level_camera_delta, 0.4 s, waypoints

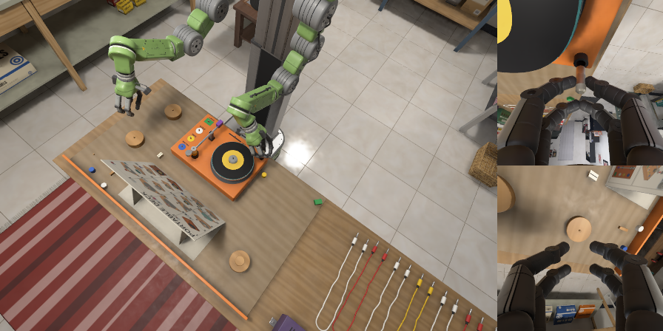R -387 906 660, -16 97 -20, -25 -24 -94, 26, tips 18 -22 147, 18 21 147, -18 21 147, -18 -22 147. L 168 987 531, 50 82 -27, 47 0 88, 9, tips 19 13 146, 18 -12 146, -18 -6 144, -18 6 144. Base. Camera 1114, 9 90 43, 100 -10 0

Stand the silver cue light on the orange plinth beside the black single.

R500500500500500500499i500500500m500500500r500500500 L499510500500500500491t500490496i500513495m500507497r500494497 B500500500
